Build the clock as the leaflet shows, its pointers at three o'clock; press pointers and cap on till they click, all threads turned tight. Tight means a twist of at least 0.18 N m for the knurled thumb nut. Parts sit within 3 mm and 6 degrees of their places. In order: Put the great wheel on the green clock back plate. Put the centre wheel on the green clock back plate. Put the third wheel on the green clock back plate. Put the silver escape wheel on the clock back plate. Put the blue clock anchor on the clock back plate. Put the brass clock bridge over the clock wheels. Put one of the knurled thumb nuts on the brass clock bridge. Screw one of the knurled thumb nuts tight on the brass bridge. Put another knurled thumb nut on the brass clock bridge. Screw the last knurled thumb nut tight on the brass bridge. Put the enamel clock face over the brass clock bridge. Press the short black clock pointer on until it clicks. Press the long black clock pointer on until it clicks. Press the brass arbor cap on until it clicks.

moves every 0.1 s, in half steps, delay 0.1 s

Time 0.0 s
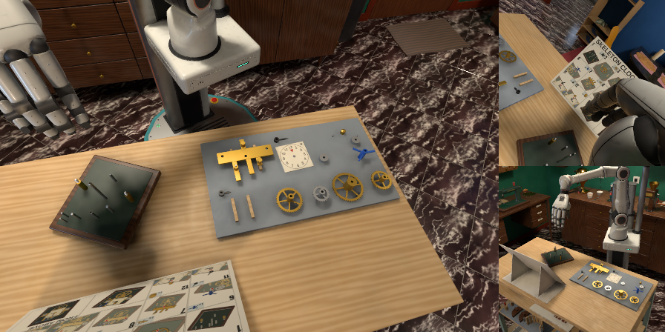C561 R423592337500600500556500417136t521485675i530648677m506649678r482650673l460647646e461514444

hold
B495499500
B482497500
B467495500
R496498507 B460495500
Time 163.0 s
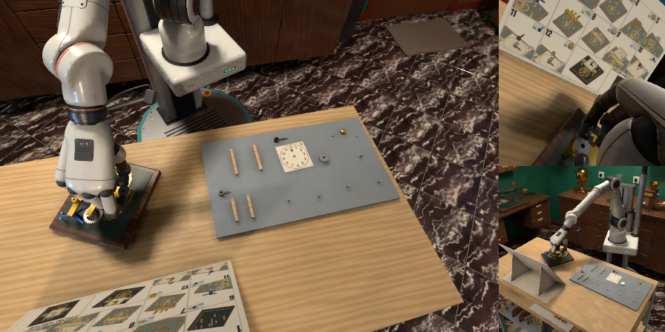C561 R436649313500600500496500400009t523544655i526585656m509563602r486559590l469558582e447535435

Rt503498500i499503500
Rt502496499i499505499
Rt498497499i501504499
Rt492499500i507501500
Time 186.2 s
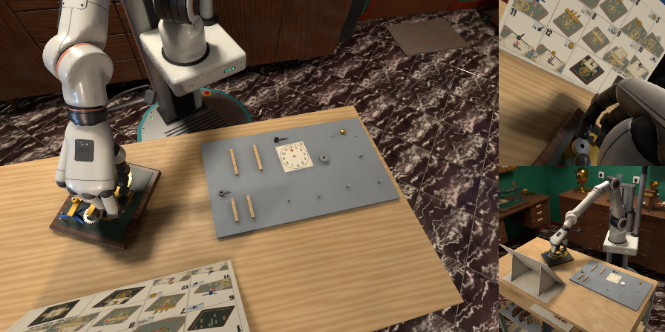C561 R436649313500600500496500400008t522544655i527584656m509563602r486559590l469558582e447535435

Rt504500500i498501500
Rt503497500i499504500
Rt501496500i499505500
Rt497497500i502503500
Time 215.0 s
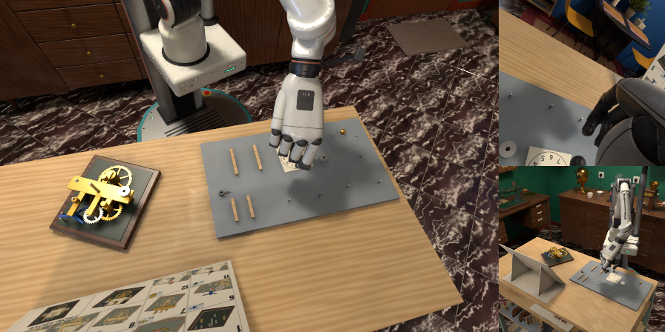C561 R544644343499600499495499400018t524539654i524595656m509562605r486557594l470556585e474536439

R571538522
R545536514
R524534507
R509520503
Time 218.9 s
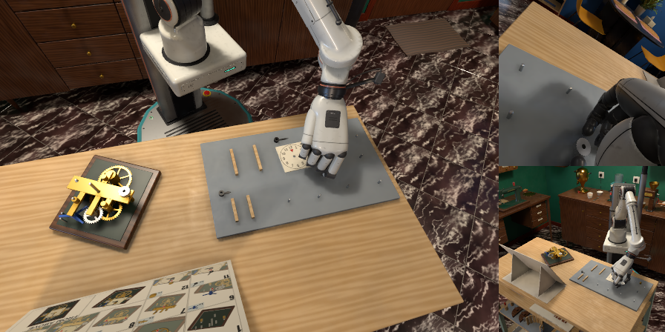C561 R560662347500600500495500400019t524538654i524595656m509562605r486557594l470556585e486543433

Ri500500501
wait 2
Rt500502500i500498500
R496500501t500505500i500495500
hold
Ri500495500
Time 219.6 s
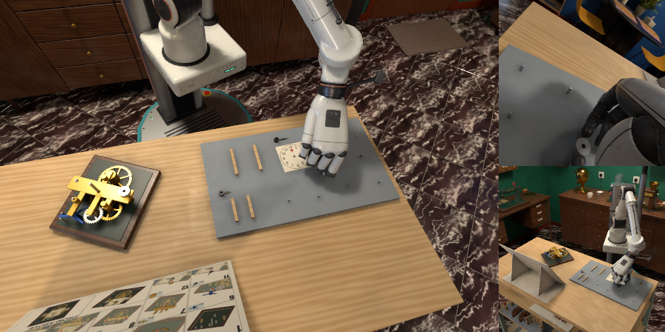C561 R559662347500600500495500400013t524542654i525591656m509562605r486557594l470556585e486543433

Ri500495500
Rt500502500i500495500
Rt500503500i500495500
Rt500499500i500500501
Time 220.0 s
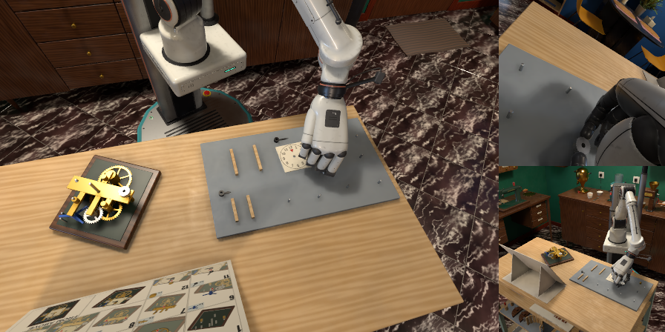C561 R559662347500600500495500400008t524544655i525586657m509562605r486557594l470556585e486542433

Rt500501499i500499499m500500499r500500499l500500499
Rt501503498i501497498m500500495r500500496l500500496
Rr500500496l501500496
Rt501504499i501496499m500500495r500500496l501501496
Rm500500496r500500496l501501496
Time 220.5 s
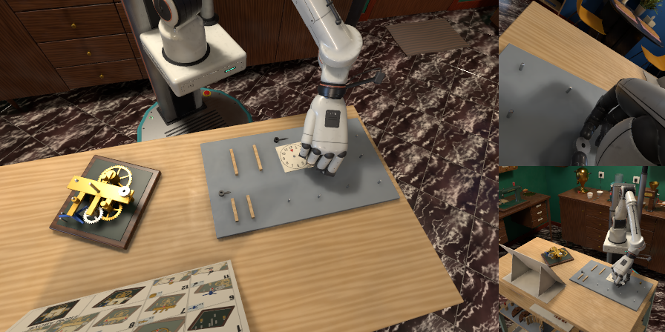C561 R559663347500600500495500400008t525544654i526585656m509562599r486557589l470556580e486543433

R499500501m500500496r500500496
Ri500497499m500500496r500501496l500501497
Rm500500496r500501496l500501497
hold
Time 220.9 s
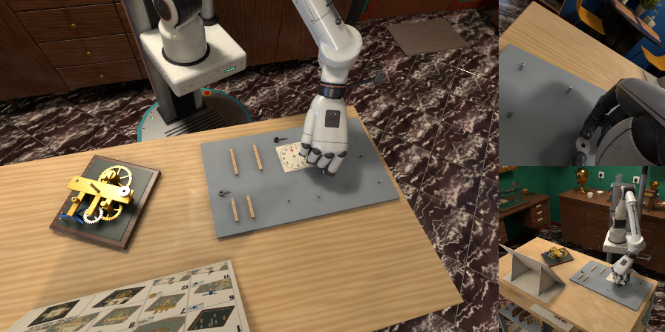C561 R559663347500600500495500400008t525545654i526585656m509562595r486558585l470558576e486543433

R497500500m500502498r499502498l500501498
hold
R499498501
R499492501
R497486500
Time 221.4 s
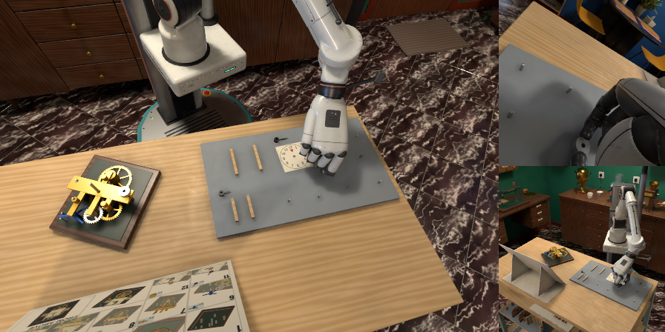C561 R559662347500600500495500400009t525545654i525585656m509564592r486559582l469559574e486542433

R497480500
R497478500
R494470500
R489456500
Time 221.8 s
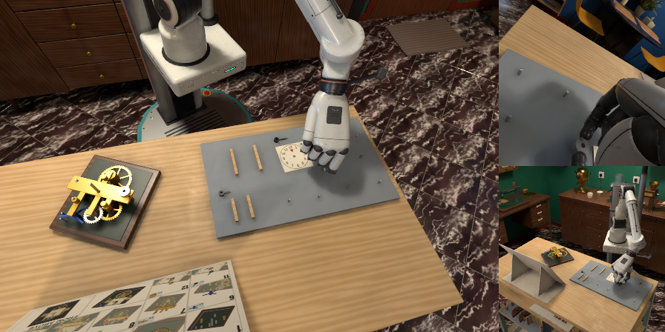C561 R559657347500600500495500400009t525545654i525585656m509564592r486559582l469559574e484541434

R465440496
R438436489500502500500
R415440487500504500500
R402452486500504500500
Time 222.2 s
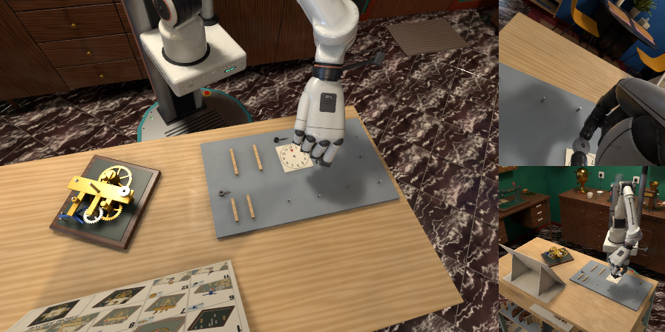C561 R545644344500600500494500400009t525545654i525585656m509564592r486559582l469559574e474536440

R398462484
R395468484501504501500
R392474484
R391478483500504503500
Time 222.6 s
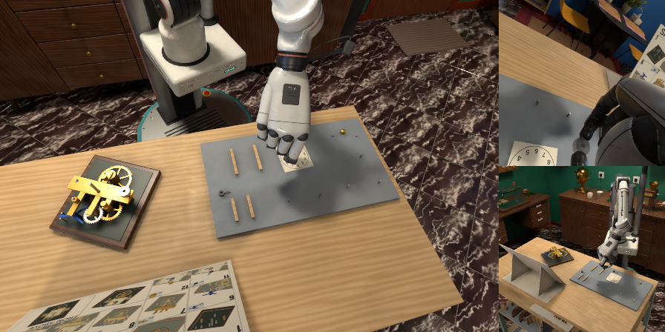C561 R522638341501600500492500400009t525545654i525585656m509564592r486559582l469559574e462532447

R392480484500504503500
R394482483499506501500
R391484483
R392488484500504503500
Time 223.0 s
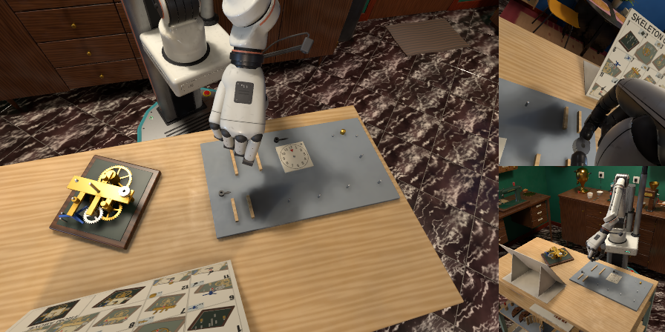C561 R502635337501600500489500401009t525545654i525585656m509564592r486559582l469559574e455531454

R389490484500504503500
R391490483499504501500
R389492482499506501500
R391494483
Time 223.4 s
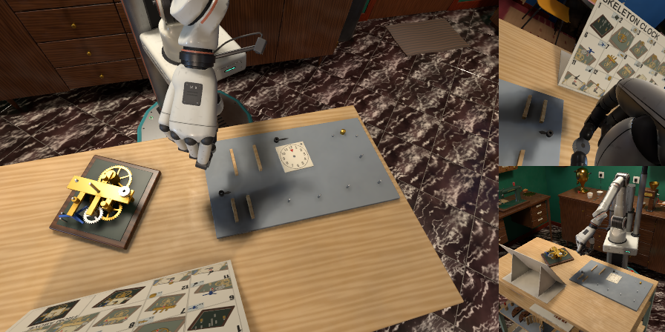C561 R479633333501600500486500401009t525545654i525585656m509564592r486559582l469559574e452531459

R392496484500504503500
R392496484500504503500
R391498483500506503500
R392500484
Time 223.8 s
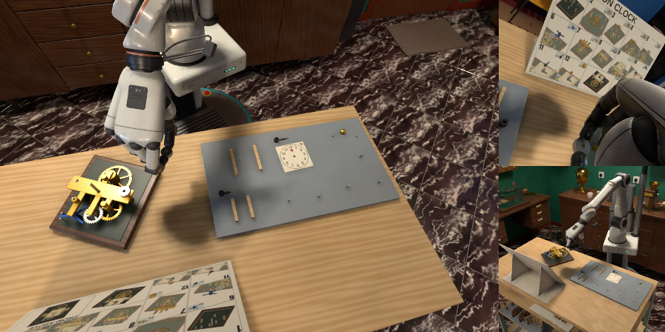C561 R455632329501600500483500401009t525545654i525585656m509564592r486559582l469559574e452531459

R392502484499504501500
R392504484499504501500
R394506483500504503500
R389506482500506503500
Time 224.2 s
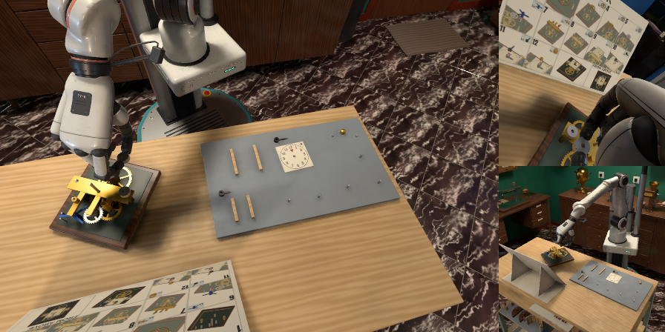C561 R432633325501600500481500402009t525545654i525585656m509564592r486559582l469559574e450531453

R394512483
R395518484497504503500
R412530487497504503500
R433542491
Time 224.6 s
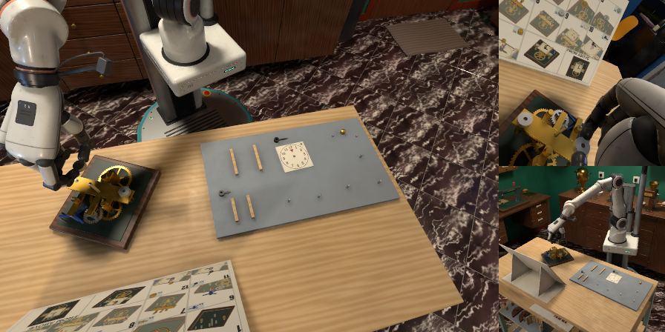C561 R408639321501600500477500403009t525545654i525585656m509564592r486559582l469559574e445533443

R465546496
R490542499
R503528500
hold
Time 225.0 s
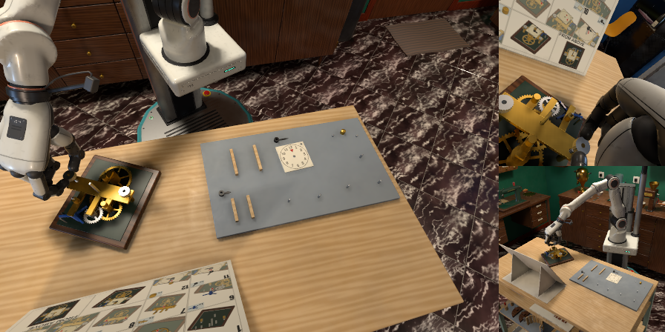C561 R405647320500600500477500403009t525545654i525585656m509564592r486559582l469559574e443534438

hold
hold
hold
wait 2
R503498500
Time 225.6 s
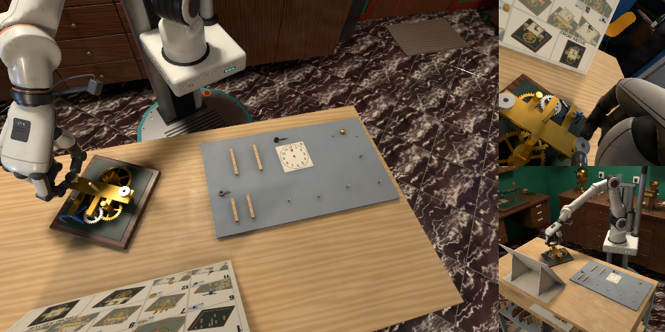C561 R405646320500600500477500403009t525545654i525585656m509564592r486559582l469559574e443534438

hold
R501498501
hold
Rt499503499r500501499
R501500501
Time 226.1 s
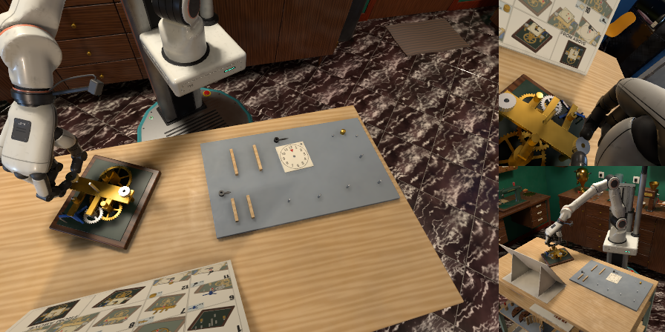C561 R406646320500600500477499403009t524545654i525585656m509564592r486560582l469559574e443534438

R501504501499502499500
R501506501
R501504501
R501504501
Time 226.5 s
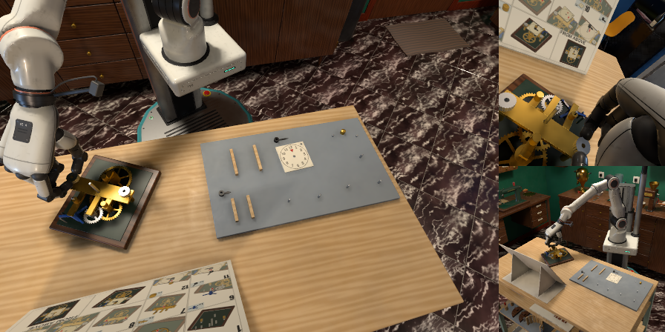C561 R406648320500600499476499403009t524545654i525585656m509564592r486560582l469559574e443534438

R501504501
R501504501
R501504501
R501506501
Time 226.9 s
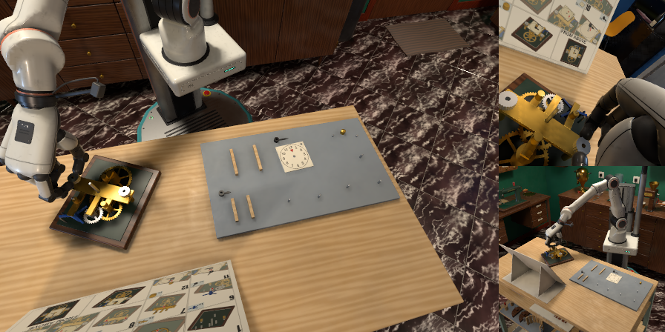C561 R406648320500600499476499403009t524545654i525585656m509564592r486560582l469559574e443534438

R501498501
hold
hold
hold
hold
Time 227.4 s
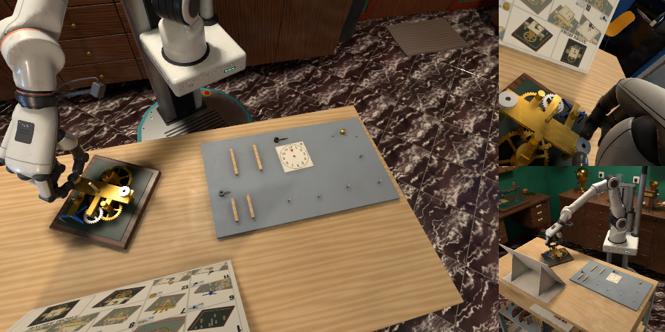C561 R406648320500600499476499403009t524545654i526585656m509564592r486560582l469559574e443534438

hold
Rt501504499i501496499m500500501r500500501l500500501
Rt500498500i500502500m500500502r500499502l500500502
Rt499495500i500505500m500500504r500499503l501499503
Rt496496500i503504500m500500504r500499503l501499503
Rt491499500i508501500m500500504r500500503
R499498501t487504500i512496500r500500503l500500502
